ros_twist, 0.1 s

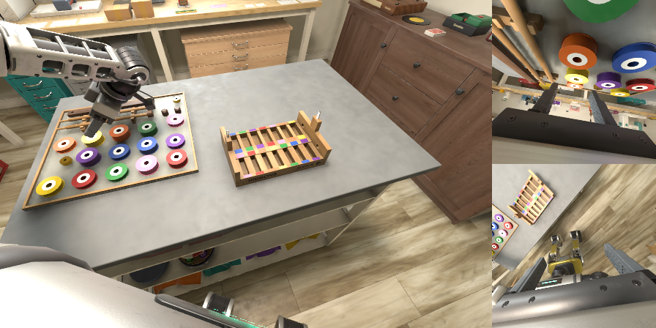R 302 -159 474, 0 0 -100, 0 -100 0, 110. L 406 526 64, -34 66 -67, -89 -45 0, 59. Base. Head 16 52. Camera 112 21 429, 59 17 -79, 27 -96 0

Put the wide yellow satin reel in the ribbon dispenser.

right_twist: {linear: {x: 0.000, y: 0.000, z: 0.000}, angular: {x: 0.00, y: 0.00, z: 0.00}}
right_gripper: {position: 0.110}
left_twist: {linear: {x: -0.037, y: 0.052, z: -0.064}, angular: {x: 0.00, y: 0.00, z: 0.00}}
left_gripper: {position: 0.059}
cmd_vel: {linear: {x: 0.000, y: 0.000}, angular: {z: 0.00}}
head: {pan: 0.00, tilt: 0.00}
